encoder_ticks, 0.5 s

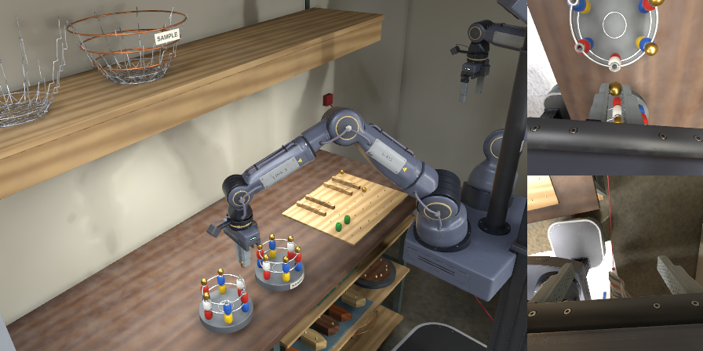R joints -17 -19 -22 103 -27 93 -6, 279 -375 378, 0 0 -100, 0 -100 0, 110. L joints 27 40 -43 66 18 66 20, 393 635 149, 0 -1 -100, 99 -12 0, 15. Torso joints 565. Base. Camera -429 1287 993, 65 -59 -48, -69 -73 -4
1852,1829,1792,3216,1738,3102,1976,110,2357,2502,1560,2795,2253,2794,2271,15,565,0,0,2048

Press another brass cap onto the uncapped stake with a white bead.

1852,1829,1793,3216,1737,3103,1977,110,2395,2526,1570,2740,2264,2817,2260,0,565,0,0,2048
